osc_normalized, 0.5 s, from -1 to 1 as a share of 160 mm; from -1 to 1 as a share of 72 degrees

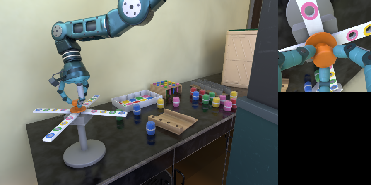R 360 426 239, 24 8 -97, 91 33 26, 32, tips 0 -25 152, 21 12 152, -21 12 152. Base. Camera -312 374 475, 91 -26 -32, -29 -96 -4

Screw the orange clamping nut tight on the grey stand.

[0.002, 0.001, -0.001, 0.000, -0.004, -0.717, 0.77, 0.000, -0.025, 0.012, 0.026, 0.019, 0.019, -0.038, 0.019, 0.018, 0.000, 0.000, 0.000]
